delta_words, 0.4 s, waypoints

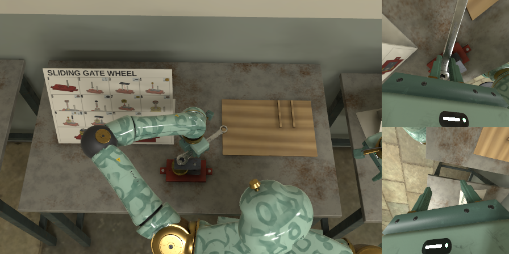R 532 1167 447, -1 100 1, -39 -1 92, 70. L 4 1292 552, 0 100 0, 62 0 -78, 19. Base. Camera 2222, 0 90 44, 100 0 0

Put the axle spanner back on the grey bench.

L left 4 up 1 near 7 close 19 B500500500
